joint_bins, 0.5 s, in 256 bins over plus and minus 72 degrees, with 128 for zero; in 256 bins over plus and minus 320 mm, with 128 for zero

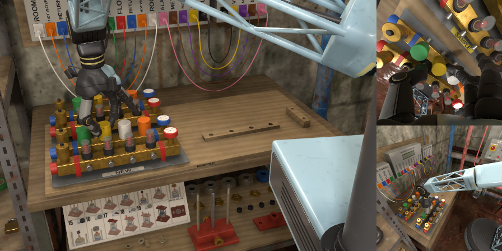R joints -69 66 -46 76 48 57 53, 658 550 108, 4 -3 -100, 79 -61 5, 27, tips 0 -27 175, 30 95 176, 0 23 177, -30 106 172. Torso joints 589. Camera -328 396 630, 88 -7 -48, -9 -100 -2

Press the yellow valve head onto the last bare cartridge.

129 130 129 127 128 127 128 20 128 128 128 128 128 128 128 128 128 128 128 128 128
